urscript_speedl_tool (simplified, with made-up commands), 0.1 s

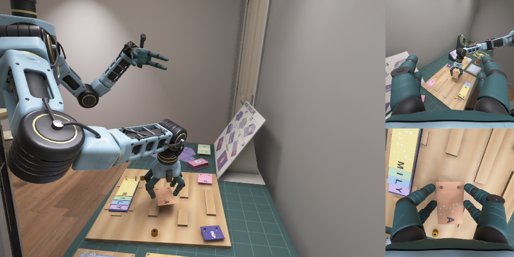R -65 409 669, -9 94 32, 95 -1 30, 51, tips 19 -33 131, 19 33 131, -19 36 131, -19 -34 131. L -170 28 994, 53 16 -83, -83 -8 -55, 112, tips 19 66 131, 19 -66 131, -19 -66 131, -19 66 131. Base. Camera 481, 2 29 96, 100 -7 0

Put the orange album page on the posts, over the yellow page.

right: speedl(in_tool([0.144, -0.152, 0.055, -0.14, 0.01, 0.39]), a=5)
right: rq_move(138)
right: set_thumb([0.000, 0.000, 0.000])
right: set_index([0.000, 0.000, 0.000])
right: set_middle([0.000, 0.000, 0.000])
right: set_ring([0.000, 0.013, 0.002])
left: speedl(in_tool([0.000, 0.000, 0.000, 0.00, 0.00, 0.00]), a=5)
left: rq_move(0)
left: set_thumb([0.000, 0.000, 0.000])
left: set_index([0.000, 0.000, 0.000])
left: set_middle([0.000, 0.000, 0.000])
left: set_ring([0.000, 0.000, 0.000])
set_base([0.000, 0.000, 0.00])
